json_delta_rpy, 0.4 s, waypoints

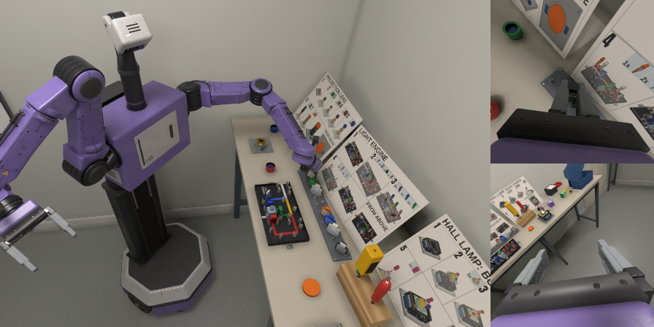R 245 -473 326, 87 2 -50, -4 -99 -11, 94. L 595 406 85, 10 61 -79, 99 -16 1, 19. Base. Camera 817 -581 1000, -36 63 -69, 85 53 5

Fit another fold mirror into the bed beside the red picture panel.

{"right": {"position": {"x": -0.5, "y": -0.3, "z": 0.0}}, "left": {"position": {"x": 0.4, "y": -25.2, "z": 59.8}, "rotation": {"roll": -0.1, "pitch": -0.1, "yaw": -12.2}, "grip": 0.00}, "base": {"forward": -0.1, "left": 0.0, "turn_left": 0.0}}
